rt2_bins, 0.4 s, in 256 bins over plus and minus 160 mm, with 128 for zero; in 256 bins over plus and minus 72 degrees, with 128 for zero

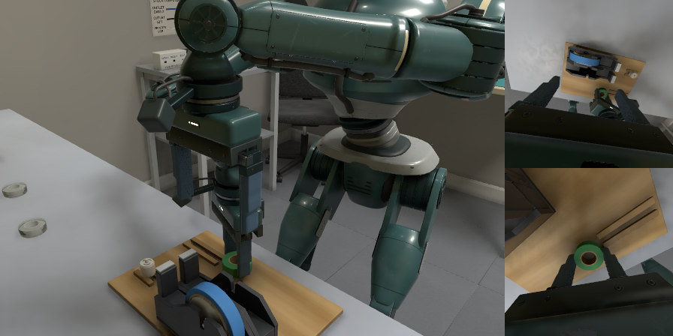R 452 -24 30, 0 1 -100, -48 -88 -1, 49. L 583 52 223, -1 0 -100, -11 -99 0, 103. Base. Camera 902 349 466, -73 -55 -41, -60 80 0

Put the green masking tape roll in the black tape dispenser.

0 128 128 151 132 126 128 164 127 127 128 128 128 131 102 128 128 128
